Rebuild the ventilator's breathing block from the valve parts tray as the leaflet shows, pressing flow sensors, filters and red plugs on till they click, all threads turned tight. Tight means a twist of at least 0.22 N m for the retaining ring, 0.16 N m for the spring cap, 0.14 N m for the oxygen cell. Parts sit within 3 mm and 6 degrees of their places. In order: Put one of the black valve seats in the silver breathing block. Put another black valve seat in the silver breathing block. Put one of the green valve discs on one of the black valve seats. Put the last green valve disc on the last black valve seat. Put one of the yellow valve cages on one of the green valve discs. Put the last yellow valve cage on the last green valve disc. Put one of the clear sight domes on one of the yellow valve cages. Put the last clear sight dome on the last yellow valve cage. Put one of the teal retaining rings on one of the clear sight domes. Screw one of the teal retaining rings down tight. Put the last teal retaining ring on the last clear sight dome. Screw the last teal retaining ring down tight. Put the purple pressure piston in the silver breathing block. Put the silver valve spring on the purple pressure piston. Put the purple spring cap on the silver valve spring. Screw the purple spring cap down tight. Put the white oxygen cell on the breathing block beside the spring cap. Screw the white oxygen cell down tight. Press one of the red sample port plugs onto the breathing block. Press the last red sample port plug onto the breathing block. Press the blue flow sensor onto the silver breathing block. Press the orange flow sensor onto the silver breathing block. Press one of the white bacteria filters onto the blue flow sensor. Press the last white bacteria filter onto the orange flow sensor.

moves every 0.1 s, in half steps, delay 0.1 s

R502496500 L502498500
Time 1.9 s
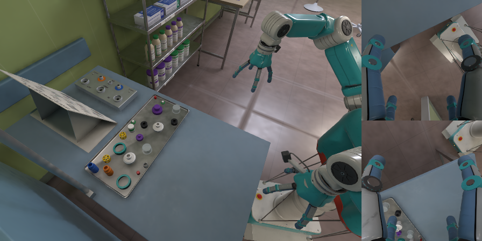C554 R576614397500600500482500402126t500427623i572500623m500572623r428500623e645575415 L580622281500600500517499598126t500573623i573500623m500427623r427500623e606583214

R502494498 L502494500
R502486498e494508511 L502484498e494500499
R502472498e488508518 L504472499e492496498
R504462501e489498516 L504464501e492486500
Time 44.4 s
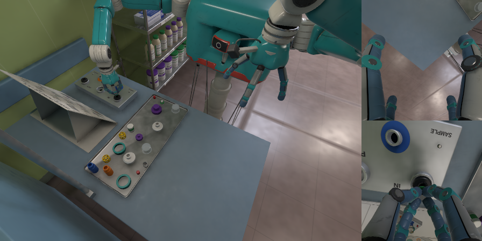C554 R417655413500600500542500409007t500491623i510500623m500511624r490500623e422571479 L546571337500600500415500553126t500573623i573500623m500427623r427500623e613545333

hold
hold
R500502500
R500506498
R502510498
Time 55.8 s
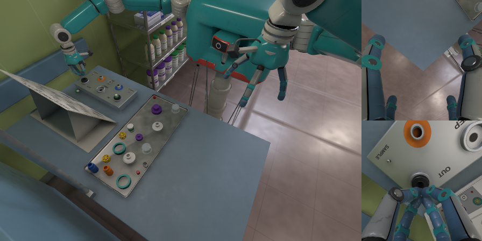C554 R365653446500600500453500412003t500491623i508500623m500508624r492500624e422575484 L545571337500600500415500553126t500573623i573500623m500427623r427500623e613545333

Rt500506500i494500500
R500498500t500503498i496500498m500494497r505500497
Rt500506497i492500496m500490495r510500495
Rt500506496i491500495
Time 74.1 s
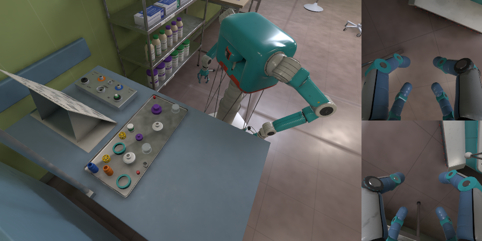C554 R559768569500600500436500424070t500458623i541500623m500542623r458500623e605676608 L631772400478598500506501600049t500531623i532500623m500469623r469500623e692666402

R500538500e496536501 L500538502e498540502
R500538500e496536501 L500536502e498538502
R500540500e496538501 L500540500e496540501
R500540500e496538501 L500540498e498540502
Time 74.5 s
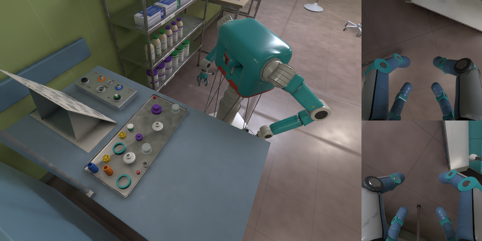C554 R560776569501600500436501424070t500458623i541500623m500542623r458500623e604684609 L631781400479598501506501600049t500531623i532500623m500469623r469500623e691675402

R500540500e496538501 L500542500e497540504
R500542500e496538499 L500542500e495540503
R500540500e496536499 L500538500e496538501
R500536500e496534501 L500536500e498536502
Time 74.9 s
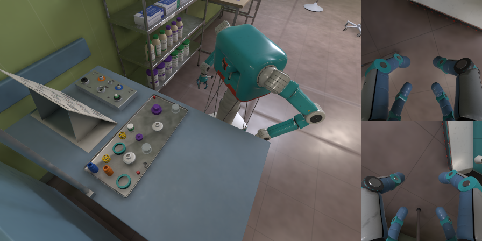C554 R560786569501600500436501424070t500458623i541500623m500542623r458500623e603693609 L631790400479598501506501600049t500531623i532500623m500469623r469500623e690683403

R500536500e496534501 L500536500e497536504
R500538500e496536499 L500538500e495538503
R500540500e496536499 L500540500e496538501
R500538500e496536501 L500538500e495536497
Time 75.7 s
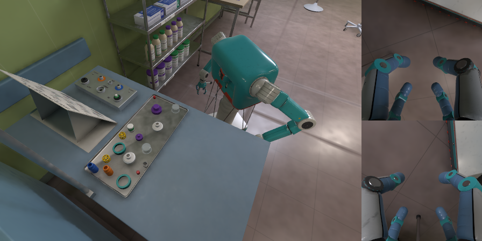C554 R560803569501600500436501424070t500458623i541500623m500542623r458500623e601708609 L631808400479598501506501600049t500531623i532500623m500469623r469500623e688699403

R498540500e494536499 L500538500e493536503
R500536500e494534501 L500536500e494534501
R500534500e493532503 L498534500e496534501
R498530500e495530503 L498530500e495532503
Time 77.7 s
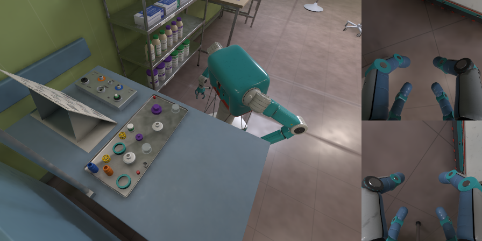C554 R559818569500600500436500424070t500458623i541500623m500542623r458500623e599720609 L631822400478598500506501600049t500531623i532500623m500469623r469500623e686712404

R504514501e493514503 L504514501e498514500
R504530501500500498500e491524502 L504528501e496526501
R502542500e488534500 L504542501500500498500e492536500
R502548500e488538498 L502548500e487544501
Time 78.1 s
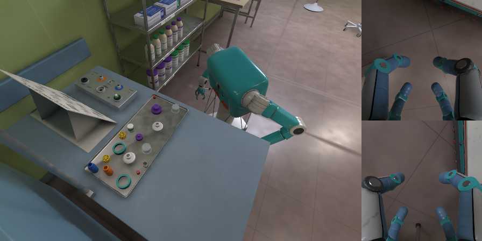C554 R560823569501600500435501424070t500458623i541500623m500542623r458500623e597725610 L631827400479598500506501600049t500531623i532500623m500469623r469500623e685717404

R502546500e490538498 L500546502e489542502
R502544500e492538498 L500544500e489540502
R500542502e490538498 L502544500e490538500
R498538500500500500500e492536498 L500538500e492536500
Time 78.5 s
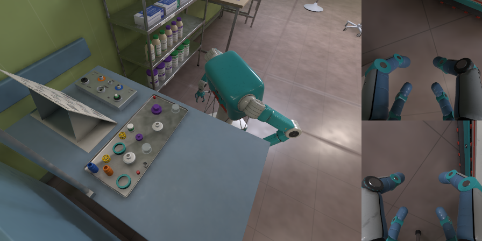C554 R560833569501600500435501424070t500458623i541500623m500542623r458500623e595733609 L632838400479598501506501600049t500531623i532500623m500469623r469500623e683726404

R498540500e492536498 L498538500e492536500
R498542500e493538496 L496540499e489538502
R498540500e493536496 L498540500e489538502
R496530499500500502500e492530500 L496532499500500502500e492532500
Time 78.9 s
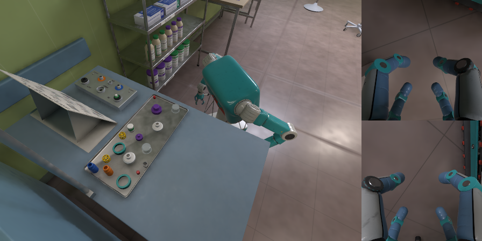C554 R560843569501600500435501424070t500458623i541500623m500542623r458500623e593741609 L631847400479598501506501600049t500531623i532500623m500469623r469500623e681734405

R495516497e493518503 L495518497e496520501
Re496508501 L495504497500500502500
hold
R500500500
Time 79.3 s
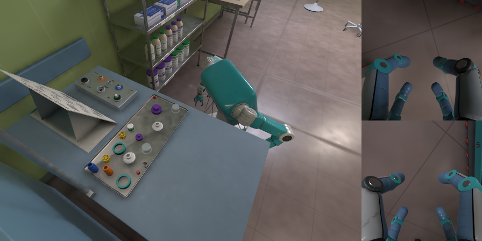C554 R559846569500600500435500424070t500458623i541500623m500542623r458500623e592743609 L630850400478598500506501600049t500531623i532500623m500469623r469500623e680736405

hold
hold
B501500496
B502500485
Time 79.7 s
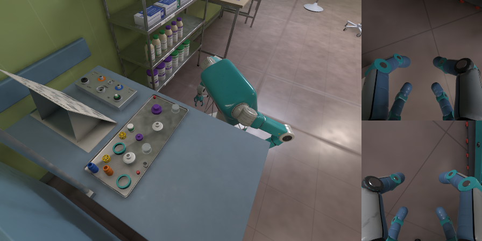C554 R559846569500600500435500424070t500458623i541500623m500542623r458500623e592743609 L630850400478598500506501600049t500531623i532500623m500469623r469500623e680736404

B504500469
R502498500 B506499454
R502498502 B508499441
L498498500 B509498432
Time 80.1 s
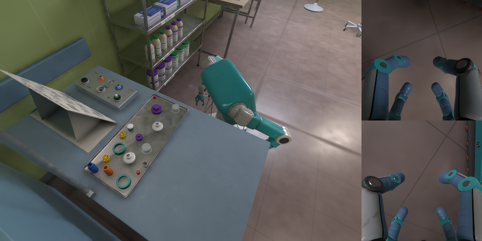C554 R565846572500600500428500430070t500458623i541500623m500542623r458500623e604743609 L620850397478598502516501599049t500531623i532500623m500469623r469500623e667736396

B509498429
B509497431
B509496438
B507496449
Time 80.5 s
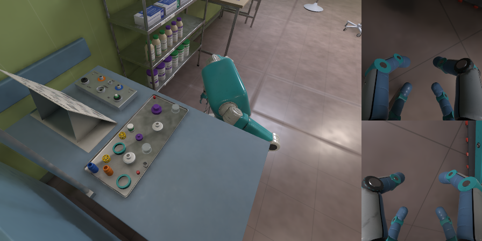C554 R579846578500600500416500446070t500458623i541500623m500542623r458500623e624743606 L597850395479598507535501594049t500531623i532500623m500469623r469500623e644736384

B505495465
L502498500 B503494483
B504494498
R498498498 L504498501 B512494506
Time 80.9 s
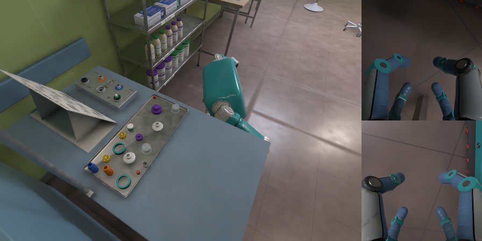C554 R585846579500600500411500454070t500458623i541500623m500542623r458500623e630743604 L587850395480598509543501590049t500531623i532500623m500469623r469500623e634736381

B524494515
B536496531
B545498541
R498498502 B552499548
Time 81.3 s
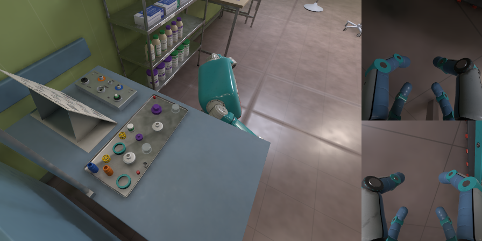C554 R572846580500600500411500454070t500458623i541500623m500542623r458500623e614743605 L573850397480598509544501590049t500531623i532500623m500469623r469500623e619736382

B557501551
B562502550
L502498500 B562503547
B560504543
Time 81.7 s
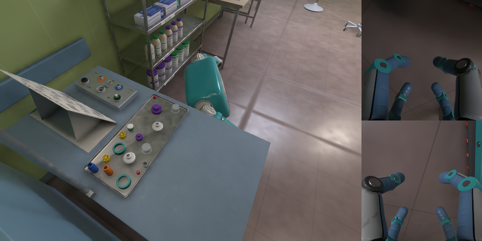C554 R538846578500600500416500446070t500458623i541500623m500542623r458500623e577743607 L556850396479598507536501593049t500531623i532500623m500469623r469500623e603736386

B554505538
B546505530
B537506520
R502498498 B524506510
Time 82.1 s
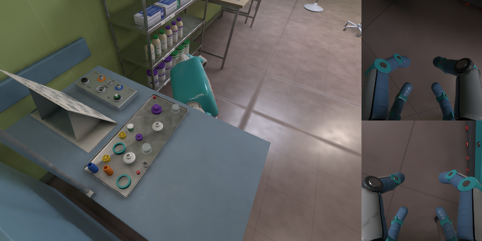C554 R507846574501600500421500438070t500458623i541500623m500542623r458500623e545743607 L543850395479598505526501596049t500531623i532500623m500469623r469500623e593736390

R502498500 L500498500 B512507498
B508507486
B512507471
R500498500 L498498500 B519506452
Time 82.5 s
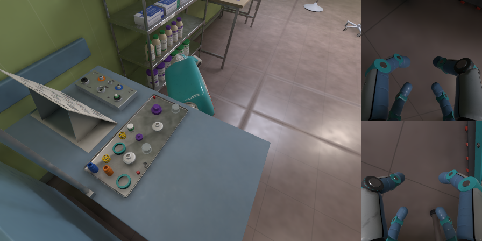C554 R501846573500600500422500437070t500458623i541500623m500542623r458500623e541743606 L539850394478598504525501597049t500531623i532500623m500469623r469500623e587736389

B526505432
R502498500 L496498499 B530504415
B533502406
R502498500 B534501404
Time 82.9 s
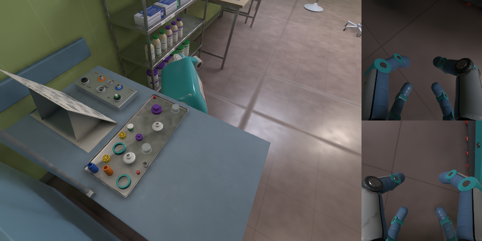C554 R501846576500600500415500448070t500458623i541500623m500542623r458500623e546743603 L516850393479598507537501593049t500531623i532500623m500469623r469500623e560736381

B531500412
B526499427
B519498448
R498498500 L502498500
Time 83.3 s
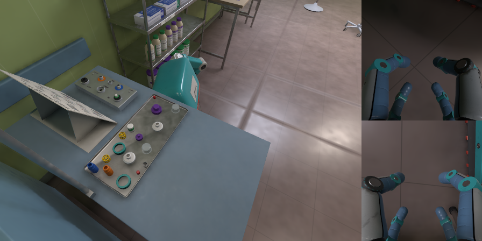C554 R507846578500600500406500465070t500458623i541500623m500542623r458500623e557743596 L487850395481598511554501584049t500531623i532500623m500469623r469500623e531736375

L502498500
R498498500 L504498499
hold
hold
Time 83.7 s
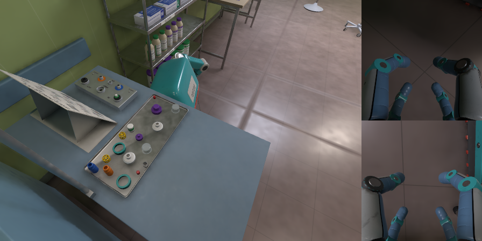C554 R508846578500600500405500467070t500458623i541500623m500542623r458500623e557743595 L483850396481598512556501583049t500531623i532500623m500469623r469500623e528736375

hold
B500500501
B501500510
B503500526
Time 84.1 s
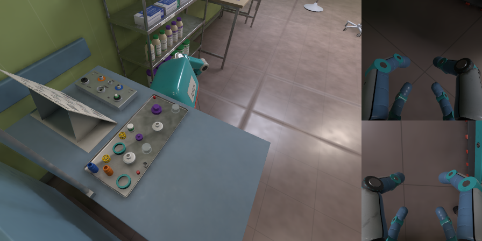C554 R508846578500600500405500467070t500458623i541500623m500542623r458500623e557743596 L483850396481598512556501583049t500531623i532500623m500469623r469500623e528736375

B505500547
R498498500 L502498500 B506501561
B507501566
B507502564
